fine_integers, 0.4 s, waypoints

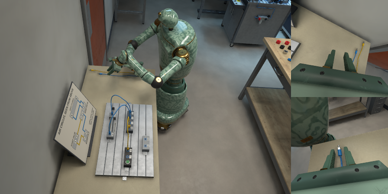R 335 120 26, -77 24 -59, 30 95 -1, 28. L 668 160 165, 57 -19 -80, -13 -98 14, 28. Base. Camera 876 1444 1324, -26 -62 -74, -95 30 8
33459,12005,2625,-3426,-21751,-1652,2840,66818,15954,16475,28173,-1248,9093,2805,0,0,0

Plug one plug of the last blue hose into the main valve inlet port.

32727,12082,1084,-3431,-21604,-1674,2840,66815,15957,16481,28171,-1249,9099,2805,3,-5,0
